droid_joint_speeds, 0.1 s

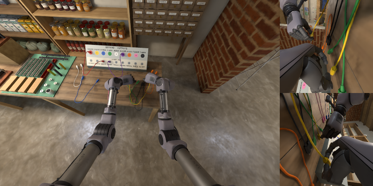R joints 30 -11 79 31 -60 -100, 695 -75 894, 74 1 -67, 10 99 13, 2, tips 14 34 108, 22 57 109, 5 45 62, -12 43 56, -28 41 51. L joints 35 -6 64 45 -57 -113, 713 83 847, 74 -9 -67, 0 99 -14, 13, tips 15 -27 109, 23 -66 110, 5 -44 74, -11 -40 66, -27 -38 59. Torso joints 444. Base. Head 0 63. Camera 223 0 1538, 46 0 -89, 0 -100 0

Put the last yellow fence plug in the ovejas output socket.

[0.01, -0.01, -0.02, 0.00, 0.01, 0.00, 1.00, 0.000, 0.000, 0.000, 0.000, 0.000, 0.000, 0.000, 0.000, 0.000, 0.000, 0.000, 0.000, 0.000, 0.000, 0.000, 0.11, 0.02, -0.33, 0.11, 0.19, -0.16, 0.87, 0.000, 0.000, 0.000, 0.000, 0.000, 0.000, 0.000, 0.000, 0.000, 0.000, 0.000, 0.000, 0.000, 0.000, 0.000, 0.000, 0.000, 0.000, 0.00, 0.00, 0.00]
